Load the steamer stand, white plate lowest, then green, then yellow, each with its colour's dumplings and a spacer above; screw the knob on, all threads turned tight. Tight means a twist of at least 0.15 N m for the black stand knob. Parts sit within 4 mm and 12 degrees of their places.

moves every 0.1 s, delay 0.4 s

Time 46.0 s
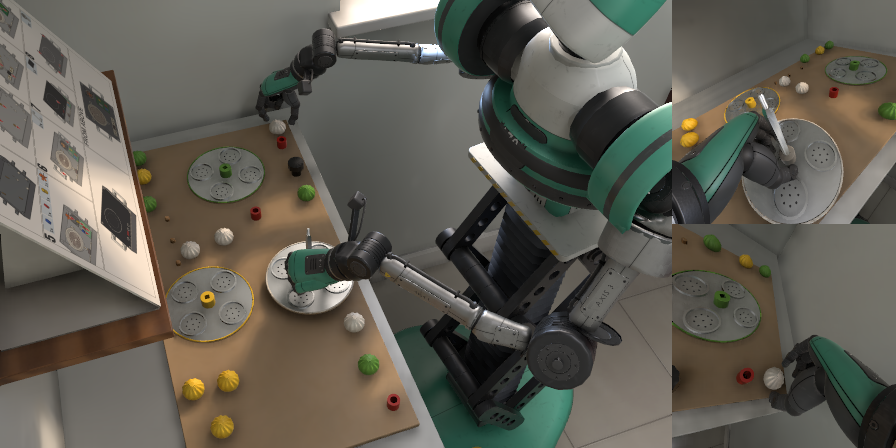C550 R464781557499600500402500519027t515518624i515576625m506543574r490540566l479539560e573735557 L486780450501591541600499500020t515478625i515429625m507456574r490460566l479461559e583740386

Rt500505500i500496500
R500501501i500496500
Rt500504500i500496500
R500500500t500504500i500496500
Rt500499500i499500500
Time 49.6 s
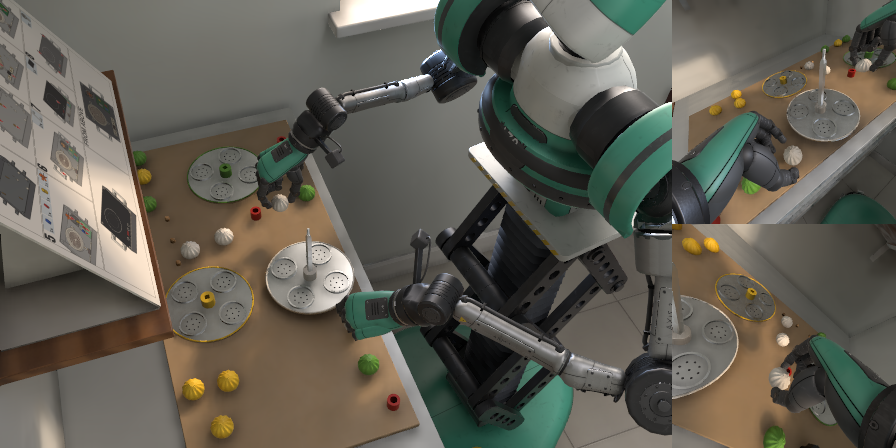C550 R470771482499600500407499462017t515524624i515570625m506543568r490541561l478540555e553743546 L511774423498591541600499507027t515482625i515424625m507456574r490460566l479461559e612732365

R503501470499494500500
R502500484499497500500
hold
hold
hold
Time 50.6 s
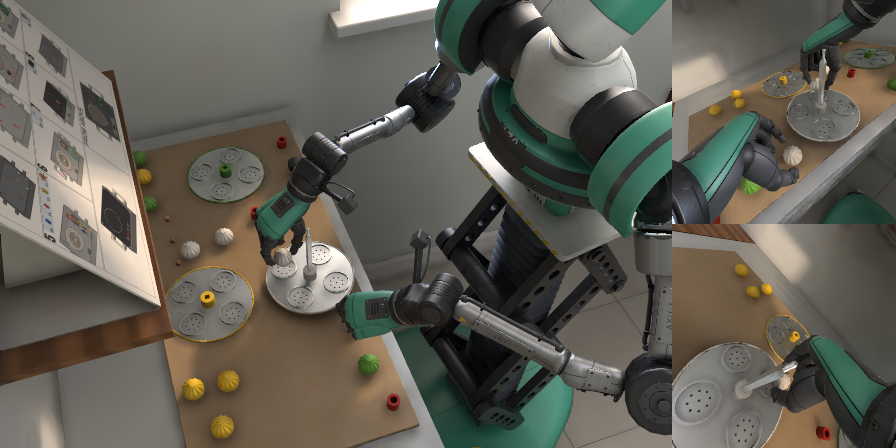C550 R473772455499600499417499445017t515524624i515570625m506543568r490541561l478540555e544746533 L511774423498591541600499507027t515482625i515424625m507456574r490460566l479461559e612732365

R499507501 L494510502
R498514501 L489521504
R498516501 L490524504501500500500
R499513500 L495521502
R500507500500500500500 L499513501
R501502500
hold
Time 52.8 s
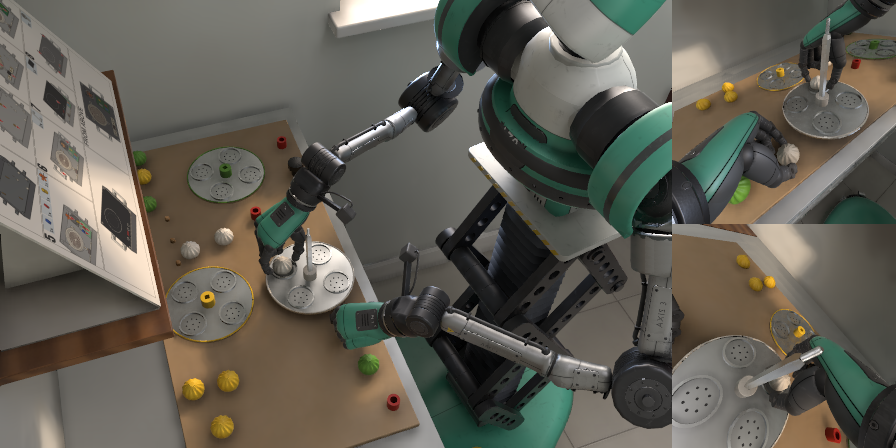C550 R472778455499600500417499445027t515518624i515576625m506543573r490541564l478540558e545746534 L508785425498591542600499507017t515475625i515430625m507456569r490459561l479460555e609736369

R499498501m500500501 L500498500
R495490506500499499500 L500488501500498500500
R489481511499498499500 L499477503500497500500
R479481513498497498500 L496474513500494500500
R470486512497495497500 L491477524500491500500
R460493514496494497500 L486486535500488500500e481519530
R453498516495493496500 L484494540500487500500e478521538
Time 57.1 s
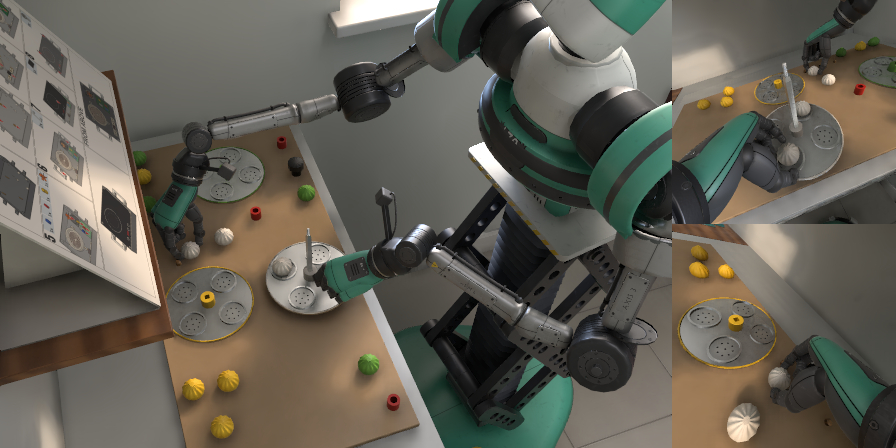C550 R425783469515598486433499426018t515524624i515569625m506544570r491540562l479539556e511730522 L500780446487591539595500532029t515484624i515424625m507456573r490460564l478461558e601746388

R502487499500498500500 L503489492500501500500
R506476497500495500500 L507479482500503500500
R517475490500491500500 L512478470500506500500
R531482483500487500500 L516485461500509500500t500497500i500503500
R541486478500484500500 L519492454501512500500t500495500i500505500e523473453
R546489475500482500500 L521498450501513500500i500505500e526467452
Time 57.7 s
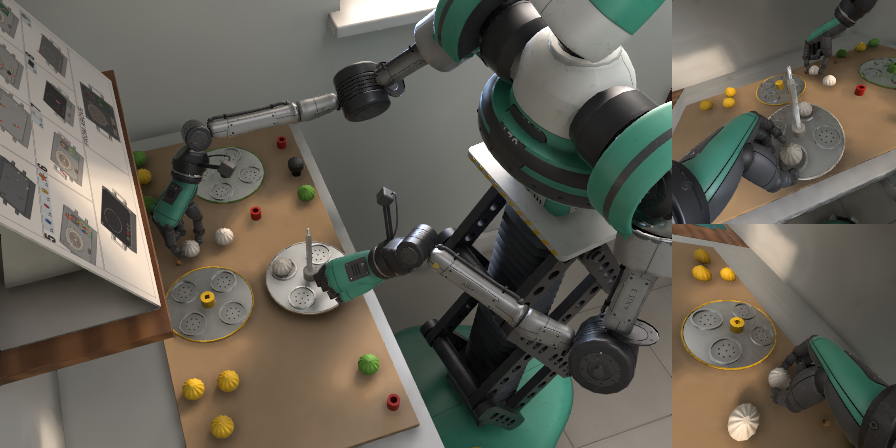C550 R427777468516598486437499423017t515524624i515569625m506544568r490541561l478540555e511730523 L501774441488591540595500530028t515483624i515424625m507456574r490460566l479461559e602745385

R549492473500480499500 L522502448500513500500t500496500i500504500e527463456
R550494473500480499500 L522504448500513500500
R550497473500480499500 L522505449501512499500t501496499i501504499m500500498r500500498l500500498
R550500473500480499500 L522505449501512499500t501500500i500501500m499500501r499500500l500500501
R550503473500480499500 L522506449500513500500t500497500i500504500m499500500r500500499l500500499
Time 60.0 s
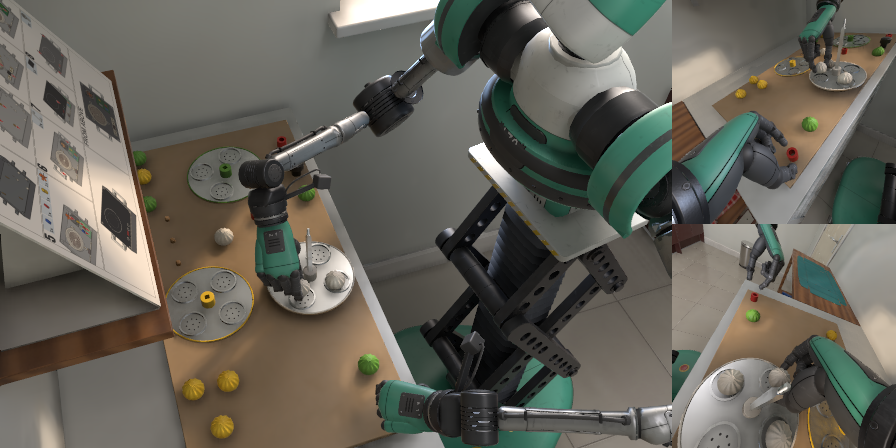C550 R481776438521598501505500400017t515524624i515568625m506544568r490541561l478540555e522740522 L526775383508591541598499482018t515476624i515430625m506456574r490460566l479461559e626709349

Rt500498500i500503500
Rt500495500i500507500m500500501r500500501l500500501
Ri500507500m500500502r500500502l500500502
Ri500506500m500500504
Ri500501500m500500504r500500502l500500502
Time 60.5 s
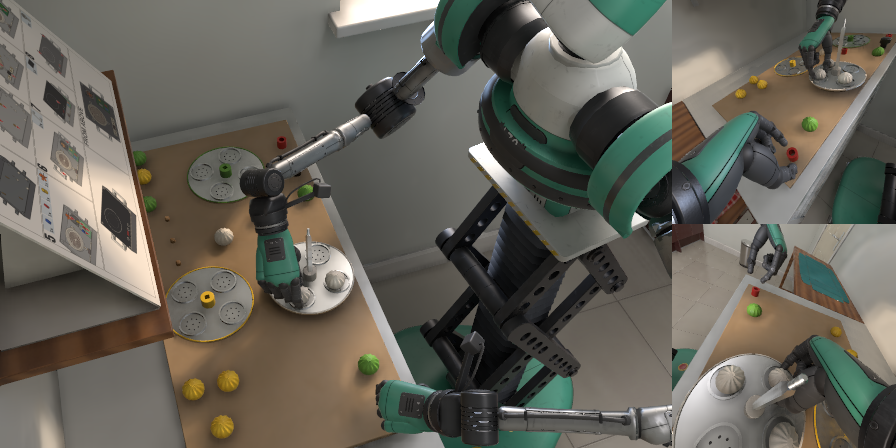C550 R481778438521598501505500400020t515522624i515570625m506544568r490541561l478540555e523740522 L527775383508591541598499482018t515476624i515430625m506456574r490460566l479461559e626709349

Rm500500503r500500502
Rm500500502r500500502
Rr500500502l501500501
hold
Rl501499501
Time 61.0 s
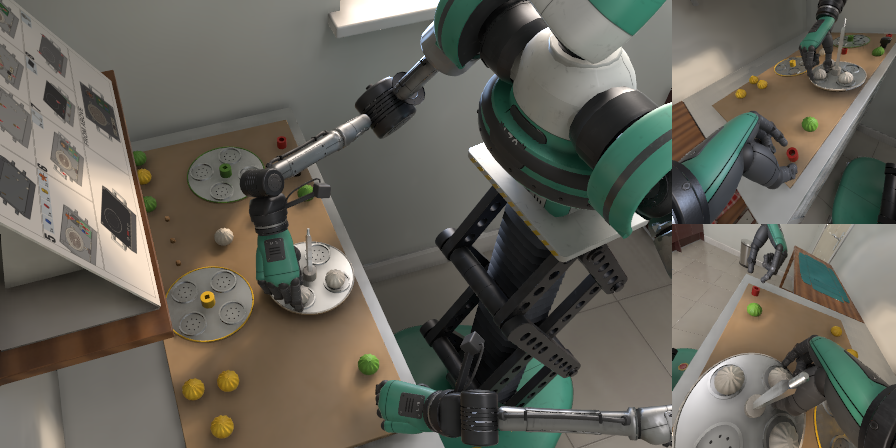C550 R481779438521598501505500400028t515518624i515577625m506543574r490541565l478540558e523740522 L526775383508591542598499482018t515476624i515430625m506456574r490460566l479461559e626709349

R499498500
R492488502500502499500
R484478505500505498500
R477476515499510497500
R473480525498515496500
R470487533498518495500
R469493536498518495500
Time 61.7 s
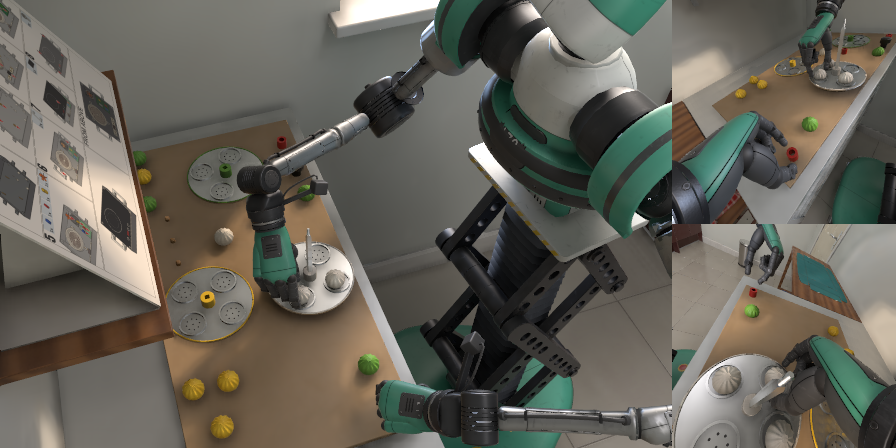C550 R476772440522597500500500400028t515517624i515577625m506543574r490540566l479539559e521739522 L527775383508591542598499482018t515476624i515430625m506456574r490460566l479461559e626709349

R469500538499518495500
R469506538499518495500
R470508537498518495500
R470509538498518495500
R470508538498518495500
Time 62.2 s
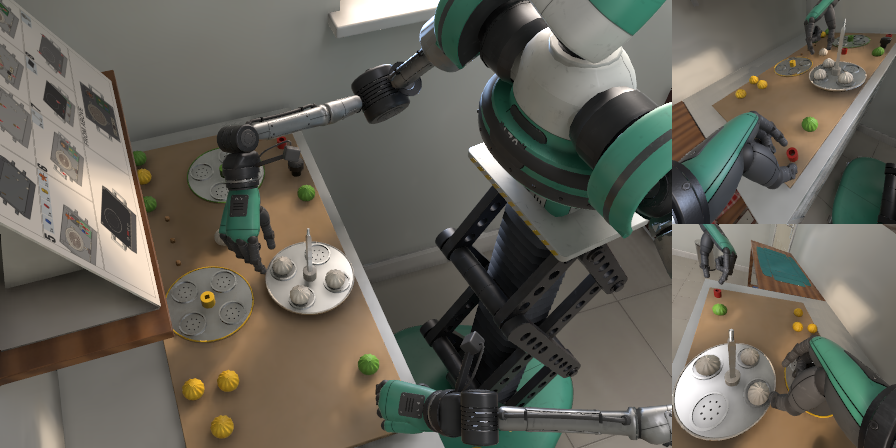C550 R462768455528595489472498404028t515517624i515577625m506543574r490540566l479539559e520737530 L527775383508591542598499482018t515476624i515430625m506456574r490460566l479461559e626709349

R471509537499518495500
R475507531499515496500
R482505522500511497500
R490502512500506499500
hold
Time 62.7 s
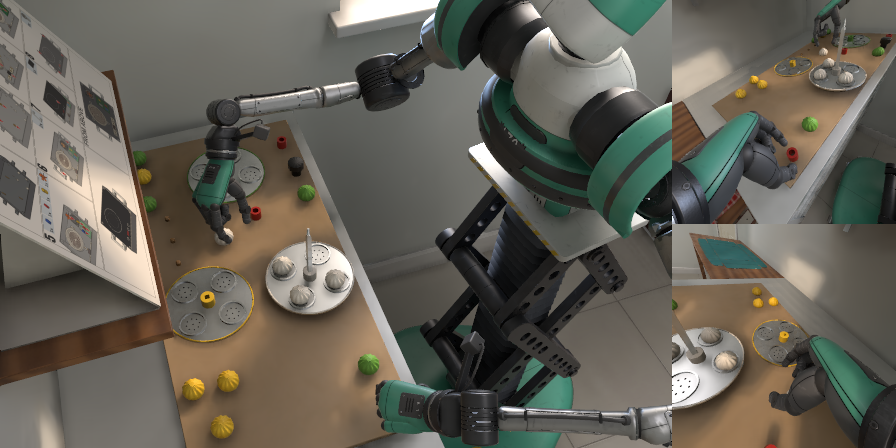C550 R445772477532591475439499421028t515517624i515577625m506543574r490540566l479539559e521735536 L526775383508591541598499482018t515476624i515430625m506456574r490460566l479461559e626709349

hold
hold
hold
hold
hold
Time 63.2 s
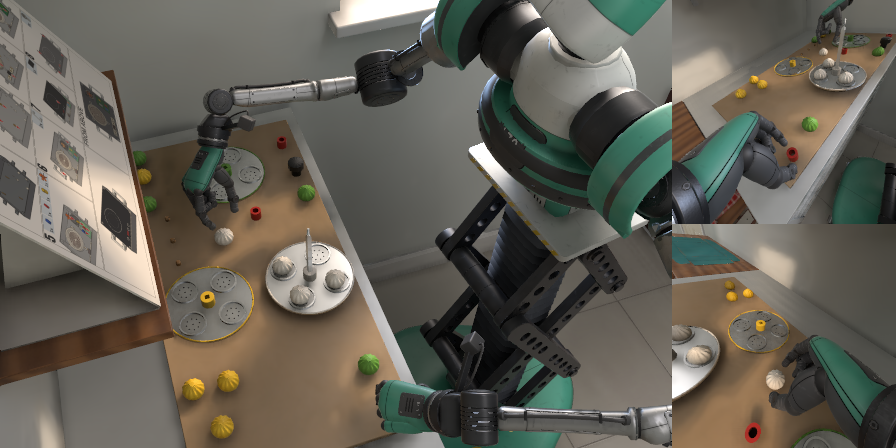C550 R441773481531591472433500425028t515517624i515577625m506543574r490540566l479539559e521734537 L526775383508591541598499482018t515476624i515430625m506456574r490460566l479461559e626709349

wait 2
R499510494
R497520488
R498523489
R499520494
R500512498
hold
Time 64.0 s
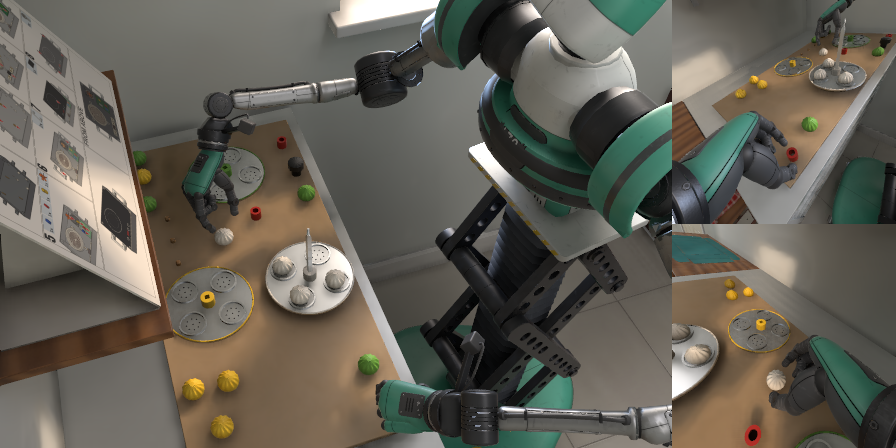C550 R441777479531591472434500425028t515517624i515577625m506543574r490540566l479539559e520735535 L527775383508591541598499482018t515476624i515430625m506456574r490460566l479461559e626709349

hold
Rt500503500i500497500
R500500500t500505500i500495500
R500501500t500505500
Rt500505500i500495500
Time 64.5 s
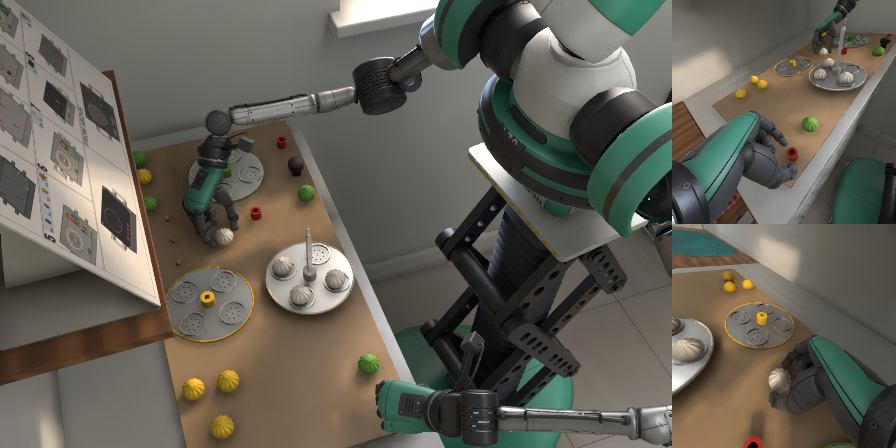C550 R441783477531591472434500425028t515517624i515577625m506543574r490540566l479539559e520735533 L526775383508591541598499482018t515476624i515430625m506456574r490460566l479461559e626709349

R500500500t500504500i500495500
Rt500500499i500499500
Rt500504499i500496499m500500499r500500499
Rm500500497r500500497l500500498
hold
Rm500500497r500500497l500500497
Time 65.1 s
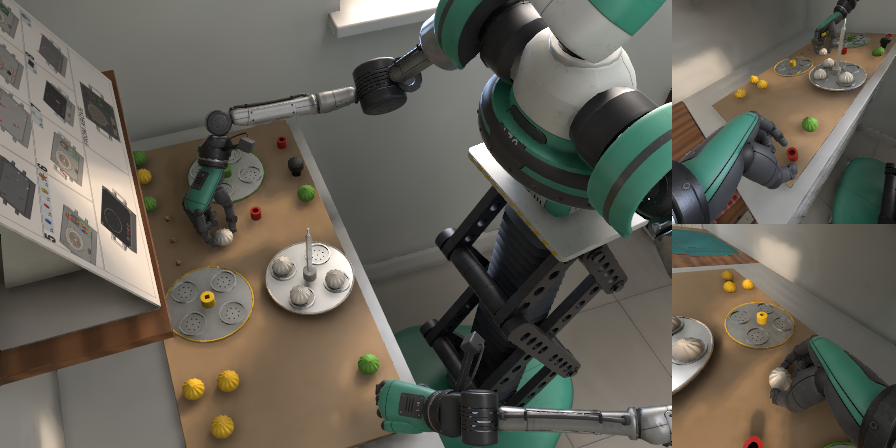C550 R441783477531591472434500425020t515523625i515571626m506543574r490540566l479539559e520735533 L526775383508591541598499482018t515476624i515430625m506456574r490460566l479461559e626709349

Rm500500497r500501498l500501498
Rr500501498
hold
R500497500
R502487500
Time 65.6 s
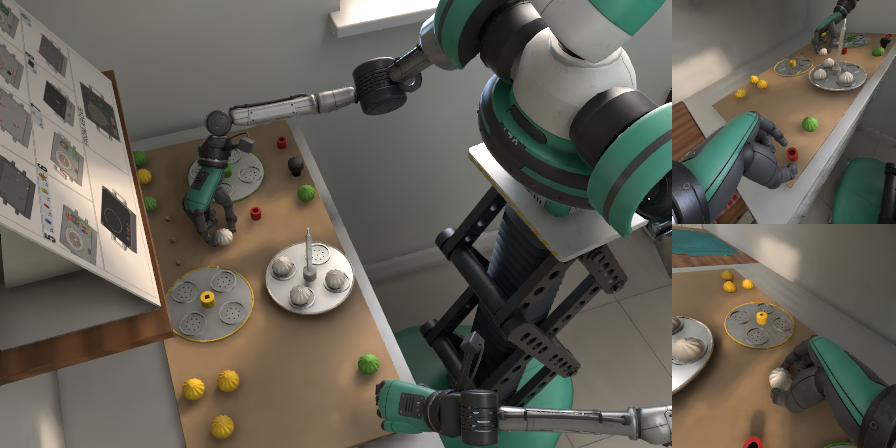C550 R441783477531591472434500425019t515523624i515570625m507544569r490541562l478540556e520735533 L526775383508591541598499482018t515476624i515430625m506456574r490460566l479461559e626709349

R505477499
R516476495
R529481492
R542487490e530512514
R550491488
R554496486
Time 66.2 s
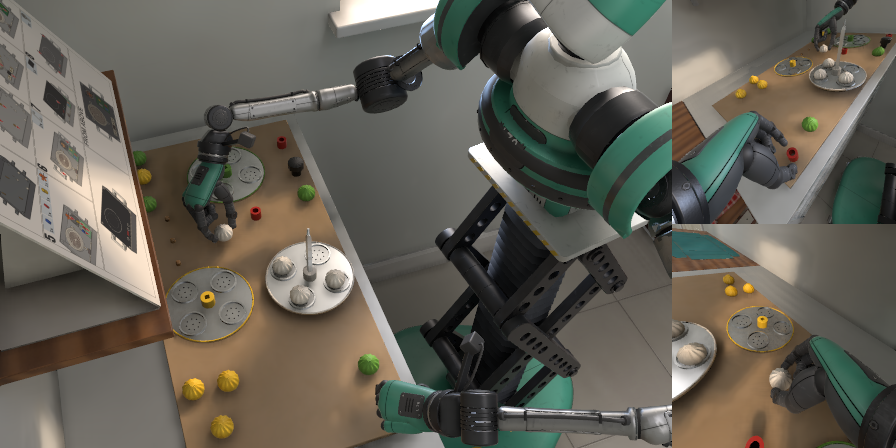C550 R442777477531591472433500425018t515524624i515570625m507544568r490541561l478540555e522736536 L526775383508591542598499482018t515476624i515430625m506456574r490460566l479461559e626709349

R554499485
R554500485
R552500486
R543500489
R532500491
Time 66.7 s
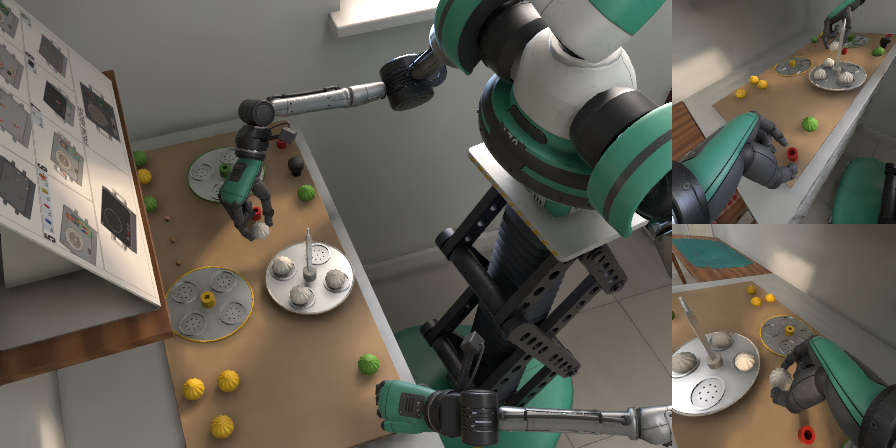C550 R466772470531591472434500425018t515524624i515570625m507544568r490541561l478540555e540741543 L527775383508591542598499482018t515476624i515430625m506456574r490460566l479461559e626709349

R517500495
hold
hold
hold
hold
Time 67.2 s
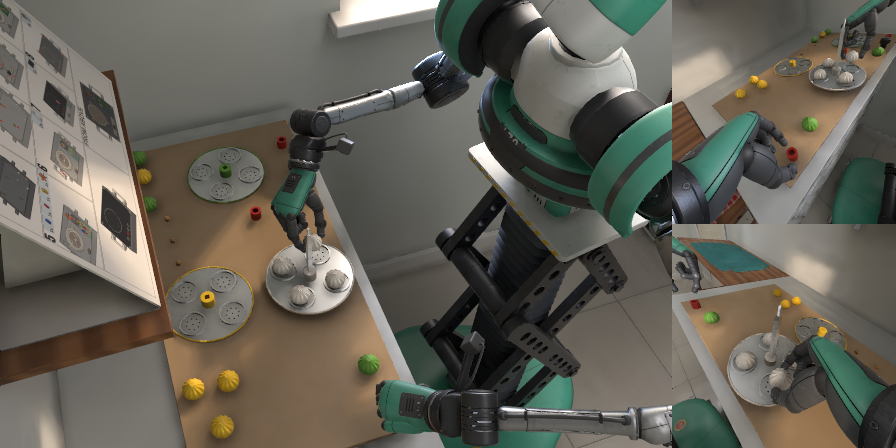C550 R489772464531591472434500425018t515524624i515570625m507544568r490541561l478540555e554742547 L527775383508591542598500482018t515476624i515430625m506456574r490460566l479461559e626709349

hold
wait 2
R500500500
hold
hold
R501506500 L495510504
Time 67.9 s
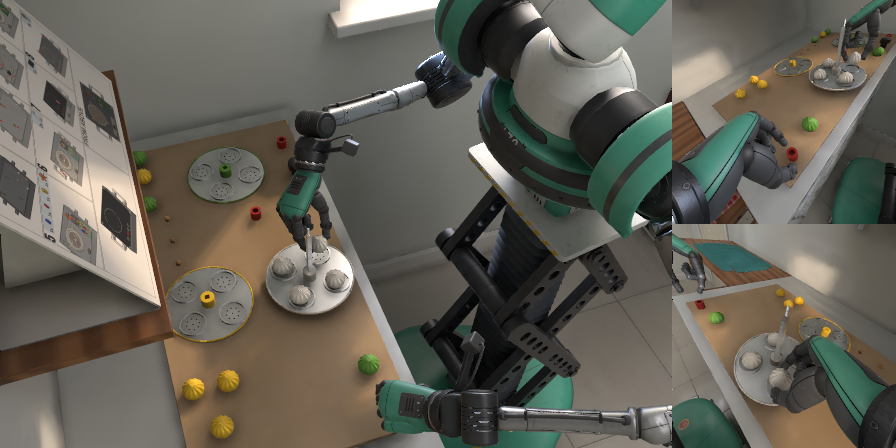C550 R489772464531591472434500425018t515524624i515570625m507544568r490541561l478540555e554742547 L526775383508591541598499482018t515476624i515430625m506456574r490460566l479461559e626709349

R501512501 L491520508
R500514501 L491523507500501500500
R500512500 L495520504
R501507500 L498512501
R501502500
L501500500
Lt500497500i500503500
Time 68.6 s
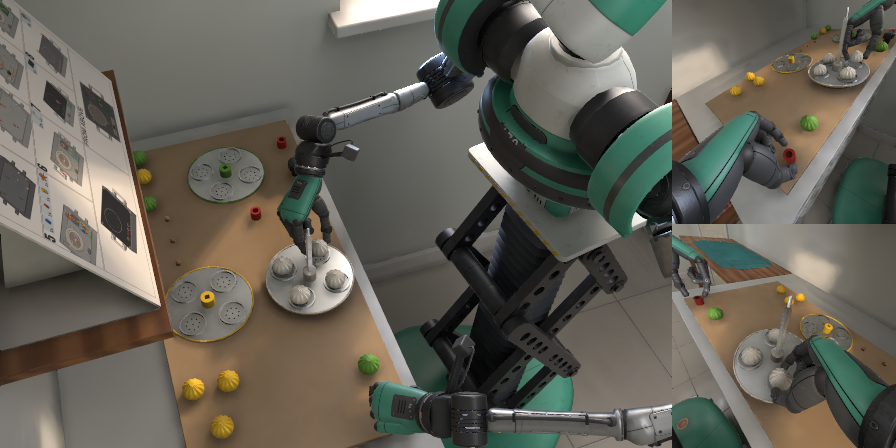C550 R489777464532591472434500425018t515524624i515570625m507544568r490541561l478540555e555743547 L523784385509591542598499481018t515476624i515430625m506456574r490460566l479461559e622715352

Rt500501500i500499500 Lt500495500i500505500
Rt500499500i500501500 Lt500495500i500505500
Rt500498500i500502500 L500500500t500496500i500505500
Rt500498500i500502500 Lt500496500i500505500
R500500500t500497500i500503500 Lt500496500i500506500
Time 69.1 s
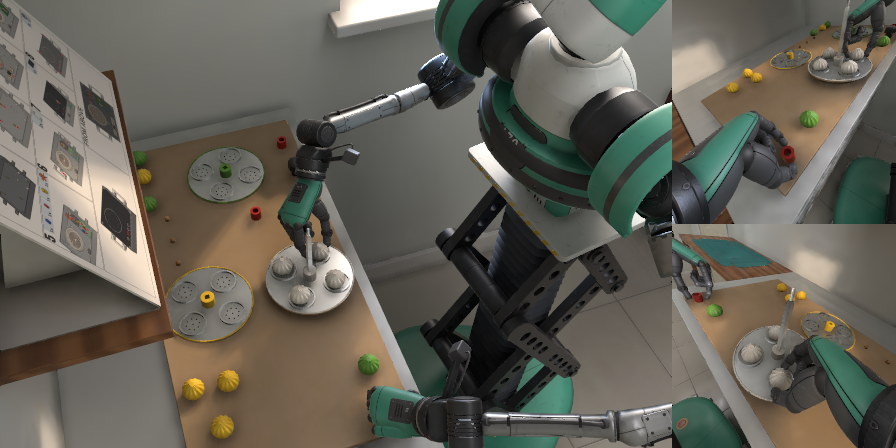C550 R489778464531591472434500425018t515524624i515570625m507544568r490541561l478540555e555743547 L524785385508591541598499481014t515474624i516433626m506456574r490460566l479461559e622716352

Rt500496500i500504500m500500502r500500501l500500501 Lt500499500i500502500
Rt500496500m500500503r500500502l500500502 Lt500496499i500505498m500500498r500500499l500500499
Ri500502500m500500504r500499503 Lm500500497r500500497l500500498
Rm500500503r500499503 Lt500493498i501506498m500500497l500500497
Rm500500502r500500502l500500501 Li501506499m500500497r500500497
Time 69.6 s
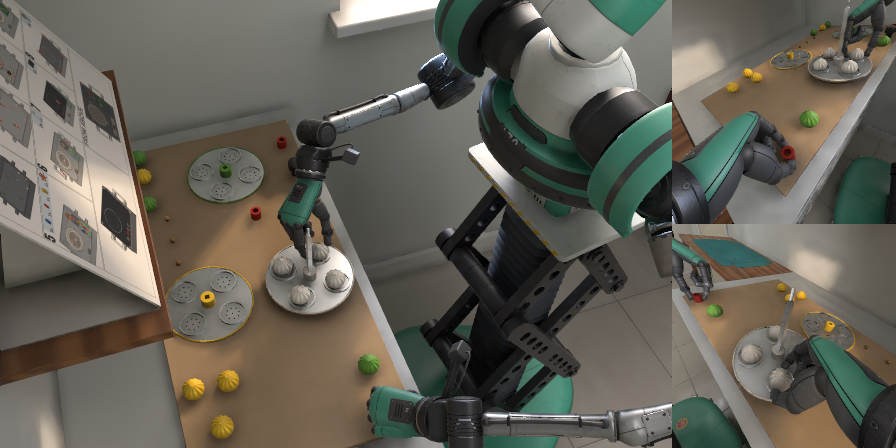C550 R489778464531591472434500425023t515521624i515573625m506544569r490541561l478540555e555743547 L524785385508591541598499481008t515470625i515438626m506456574r490460566l479461559e622716352

Rm500500502r500500502
Lm500500497r500499498l500499499
Rl501499501
hold
R499498501 L500498500t501493499i501508498
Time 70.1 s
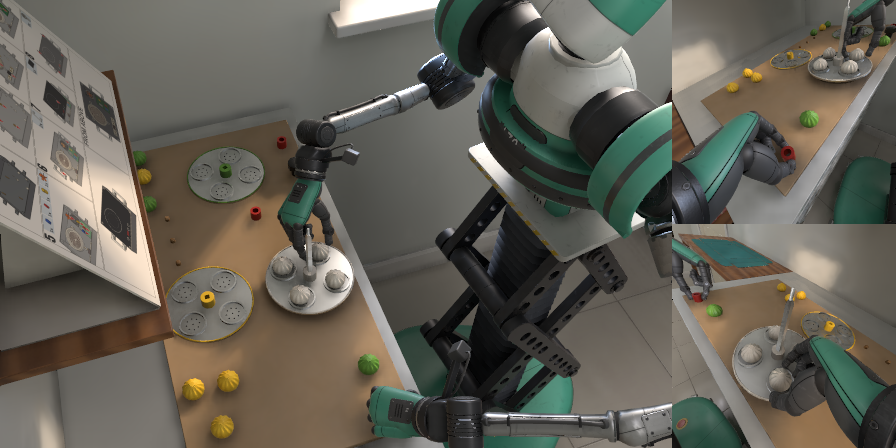C550 R489778464531591472434500425027t515518624i515576625m506543574r490540565l478540558e555743547 L524785385508591541598499481007t515469624i515438626m506456570r490460562l479461556e622716352

R494489506500502500500l500499501e500500500 L500488501t501487497i502513496m500500499r500499499l501500499
R488480513500506500500 L498476504t502481494i503519493m500500498r500499498l500499498
R482480522500511500500 L492472513m500500497r500500497
R477486530500514500500t500503500i500498500 L486474524t502481494m500500497r499499497l500499498
R473492535500517500500 L480475534m500500497l500499498
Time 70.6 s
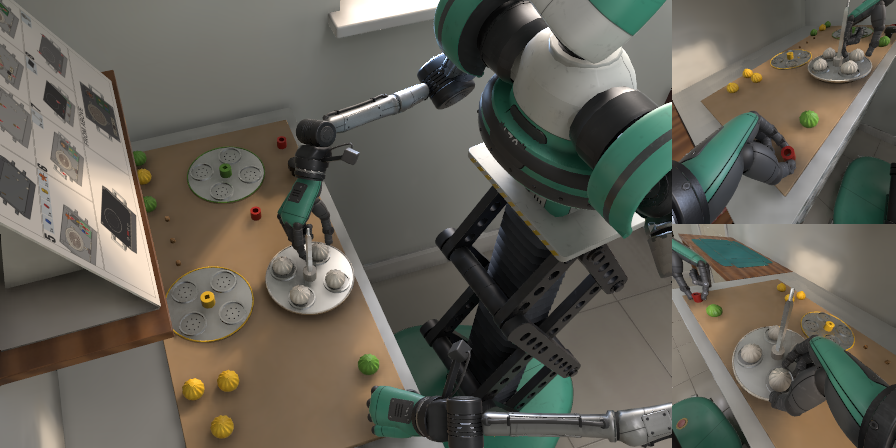C550 R487775465531591471432500426027t515518624i515576625m506543574r490540566l479539559e555743547 L523782385508591541598499481007t515469625i516439626m506456568r490459560l479460555e622715352

R472496536500518500500t501508499i501492499m500500498r500500498l501501499 L477474539r500499498l500499498
R472499536500518500500t500502500i500497500m499500500r499500500l501500500 L476474542
R473502536500518500500t500505500i500495500m500500499r500500499l500500499 L476474541
R473503537500519500500t500498501i500502501m500500501r500500501l500500501 L476474541
R473503537500519500500i500501500 L476474541
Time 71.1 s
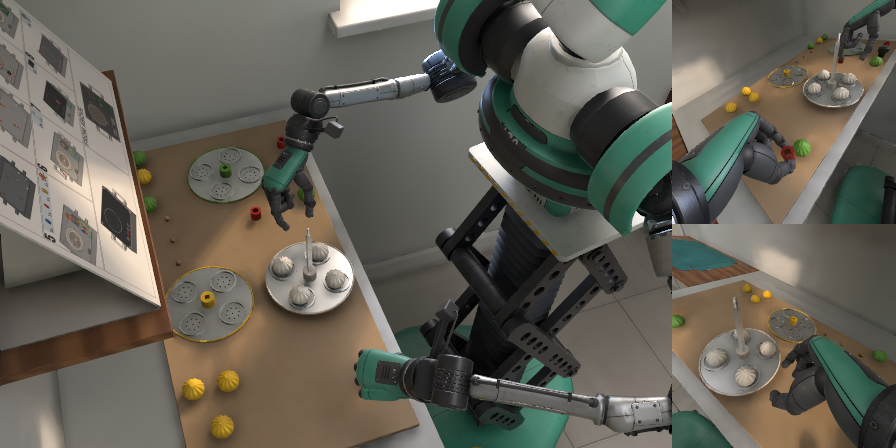C550 R476769480523591464416499445022t515521624i515573625m506543574r490540566l479539559e558741550 L515769399508591541598499481006t515469624i515439626m506456564r490458557l478458552e616717352

R472502536501518500500e500503494 L476474541
R472502536501518500500t500499500 L476474541
R472503536500519500500 L476474541m500499499
R473504536500519500500 L477475541
R473503535501518501500 L476476541
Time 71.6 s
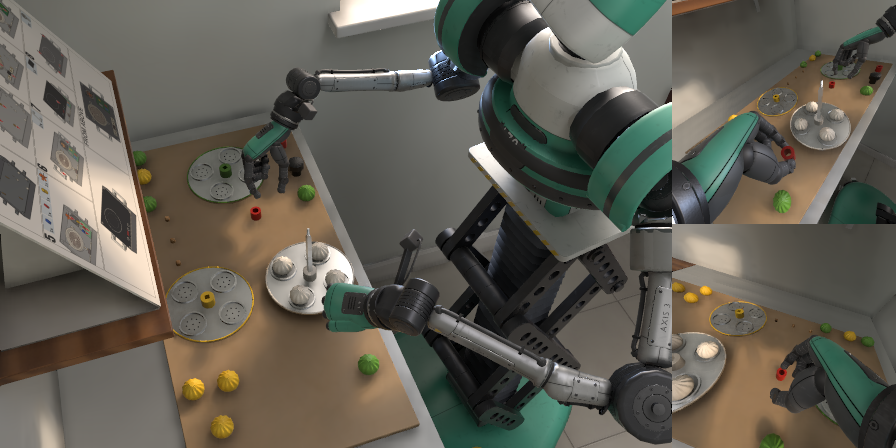C550 R459770501508590458402499479021t515522625i515571625m506543574r490540566l479539560e559741549 L501754423508591542598499481006t515469624i515439626m506456564r490457556l478458551e597724358

R474502534501517501500 L477479540
R478502528500515500500 L480488534
R484501521500511500500 L485496526e478497516
R492500510501506500500 L492500514
R498499503
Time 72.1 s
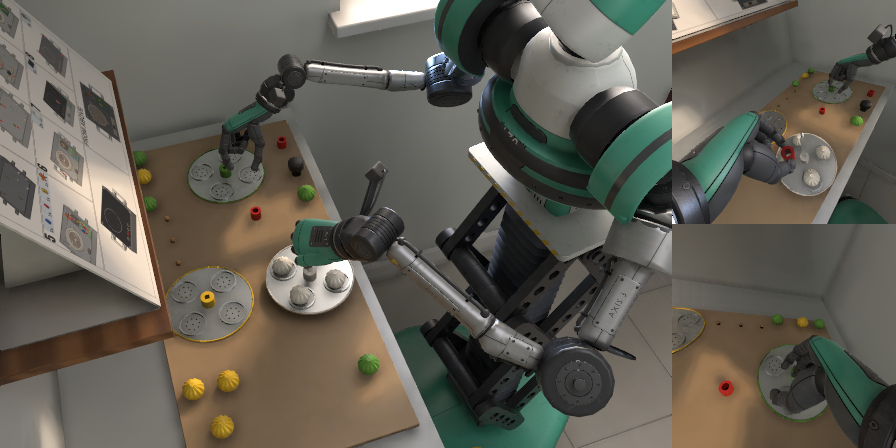C550 R444772520494590458401499512021t515522625i515572625m506543574r490540566l479539560e556743546 L489742444509591542598499481007t515469624i515439626m506455563r490457556l478458551e575724370

hold
hold
hold
hold
hold
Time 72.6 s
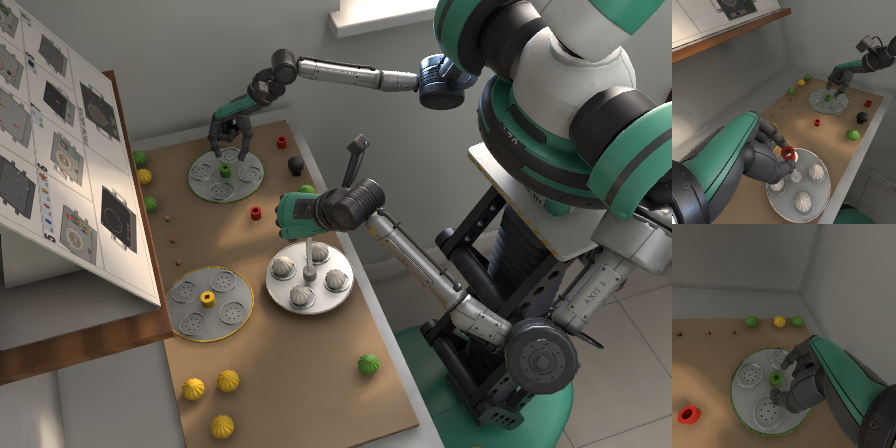C550 R441772524491591459402499520021t515522625i515572625m506543574r490540566l479539560e553743545 L486742449508591542598499481007t515469624i515439626m506455563r490457556l478458551e570724374

hold
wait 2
R494510498 L500506500
R489520496 L499512499
R490524496 L499518499
R494521498t500504500i500499501 L500522500
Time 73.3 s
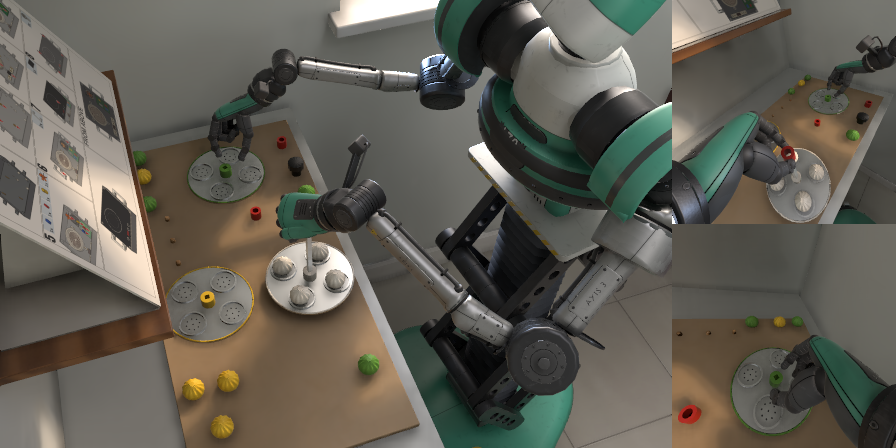C550 R441772524491591459402499519021t515522625i515572625m506543574r490540566l479539560e553743545 L486742449508591542598500481007t515469624i515439626m506455563r490457556l478458551e570724374

R498513499t500506500i500496501 L501531500
Ri500495500 L501539500
Rt500505500i500494500 L500544500
R500500501t500505500i500493500 L500544500
Rt500500499i500494500 L500537500
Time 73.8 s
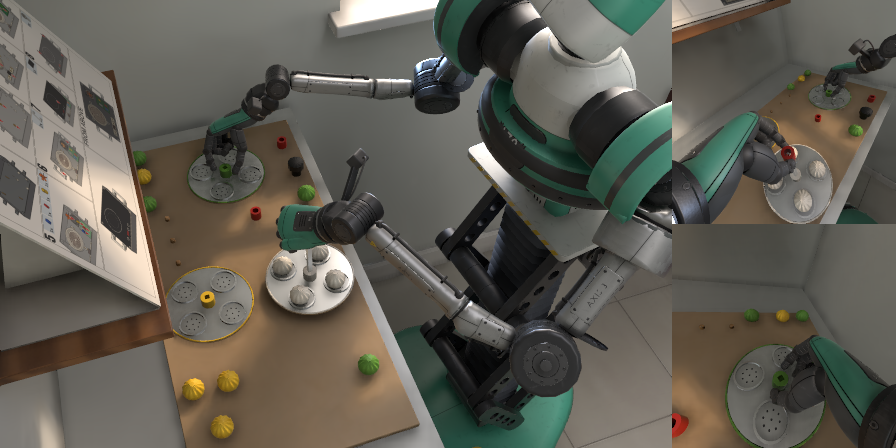C550 R437782523491591458402499519015t515526625i515569626m506543574r490540566l479539560e550744543 L486755449508591541598499481007t515469625i515439626m506455563r490457556l478458551e573727375

Rt500504499i500496499 L500528500
R500500500t500511497i501490497m500500498r500500498l500500498 L500517500
Rt501518495i502485494m500500497r500500497l501500497 L500507500t501486496i502514496
Rt501520494i503483494m500500497r500500497 L500502500t500495499i501505499
Rm500500497r500500497l501501497 Lt500501500i500499500
